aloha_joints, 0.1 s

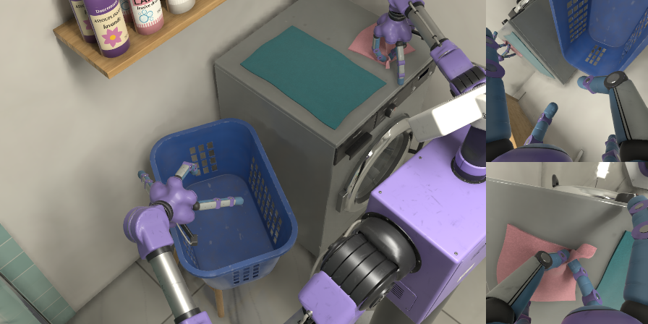R joints 37 36 59 73 -125 -33, 617 -618 871, 0 0 -100, 52 86 0, 1, tips 0 -7 180, 130 0 169, 0 14 179, -130 0 169. L joints 4 46 108 111 -80 -26, 582 270 999, 41 -71 -57, -29 49 -82, 59, tips 0 39 179, 144 0 160, 0 -39 179, -144 0 160. Camera -157 644 2226, 47 -35 -81, -65 -76 -5
[0.067, 0.805, 1.891, 1.943, -1.395, -0.451, 0.30, 0.000, 0.039, 0.179, 0.144, 0.000, 0.160, 0.000, -0.039, 0.179, -0.144, 0.000, 0.160, 0.640, 0.635, 1.026, 1.267, -2.176, -0.584, 0.01, 0.000, -0.007, 0.180, 0.130, 0.000, 0.169, 0.000, 0.014, 0.179, -0.130, 0.000, 0.169]

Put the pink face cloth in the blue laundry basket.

[0.068, 0.804, 1.891, 1.942, -1.396, -0.450, 0.30, 0.000, 0.040, 0.179, 0.146, 0.000, 0.157, 0.000, -0.040, 0.179, -0.146, 0.000, 0.157, 0.641, 0.634, 1.022, 1.265, -2.175, -0.587, 0.00, 0.000, 0.026, 0.155, 0.123, 0.000, 0.173, 0.000, -0.030, 0.144, -0.123, 0.000, 0.173]
